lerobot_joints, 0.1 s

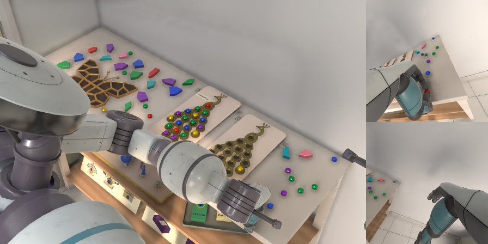R joints -22 112 44 113 73 -52 51, 719 -381 264, 0 0 -100, 100 0 0, 119, tips 21 -14 152, 30 130 154, 6 130 155. L joints 77 14 -78 109 17 -113 101, 606 -110 4, 0 0 -100, -90 -43 0, 3, tips 24 -39 133, 27 -71 136, 9 -54 92. Torso joints 448. Base. Camera 2 -543 1083, 45 56 -69, 77 -64 -1
{"right_j1.pos": -22.2, "right_j2.pos": 112.5, "right_j3.pos": 44.4, "right_j4.pos": 113.1, "right_j5.pos": 72.7, "right_j6.pos": -51.6, "right_j7.pos": 51.0, "right_grip.pos": 100, "right_thumb_x.pos": 21.3, "right_thumb_y.pos": -13.5, "right_thumb_z.pos": 151.9, "right_index_x.pos": 30.0, "right_index_y.pos": 129.6, "right_index_z.pos": 153.6, "right_middle_x.pos": 5.7, "right_middle_y.pos": 130.2, "right_middle_z.pos": 154.5, "left_j1.pos": 77.0, "left_j2.pos": 14.2, "left_j3.pos": -78.1, "left_j4.pos": 109.0, "left_j5.pos": 16.6, "left_j6.pos": -112.7, "left_j7.pos": 100.7, "left_grip.pos": 3, "left_thumb_x.pos": 24.3, "left_thumb_y.pos": -39.1, "left_thumb_z.pos": 133.3, "left_index_x.pos": 27.3, "left_index_y.pos": -71.2, "left_index_z.pos": 135.6, "left_middle_x.pos": 8.8, "left_middle_y.pos": -54.1, "left_middle_z.pos": 92.0, "t1.pos": 447.7, "forward.pos": 0.0, "left.pos": 0.0, "turn_left.pos": 0.0}

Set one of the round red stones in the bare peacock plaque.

{"right_j1.pos": -22.2, "right_j2.pos": 112.5, "right_j3.pos": 44.4, "right_j4.pos": 113.1, "right_j5.pos": 72.7, "right_j6.pos": -51.6, "right_j7.pos": 51.0, "right_grip.pos": 100, "right_thumb_x.pos": 21.2, "right_thumb_y.pos": -13.5, "right_thumb_z.pos": 151.9, "right_index_x.pos": 30.0, "right_index_y.pos": 129.5, "right_index_z.pos": 153.6, "right_middle_x.pos": 5.7, "right_middle_y.pos": 130.2, "right_middle_z.pos": 154.5, "left_j1.pos": 77.0, "left_j2.pos": 14.1, "left_j3.pos": -78.0, "left_j4.pos": 109.2, "left_j5.pos": 16.6, "left_j6.pos": -112.9, "left_j7.pos": 100.6, "left_grip.pos": 0, "left_thumb_x.pos": 24.8, "left_thumb_y.pos": -45.6, "left_thumb_z.pos": 130.3, "left_index_x.pos": 28.2, "left_index_y.pos": -65.7, "left_index_z.pos": 132.6, "left_middle_x.pos": 8.8, "left_middle_y.pos": -54.1, "left_middle_z.pos": 88.5, "t1.pos": 447.8, "forward.pos": 0.0, "left.pos": 0.0, "turn_left.pos": 0.0}
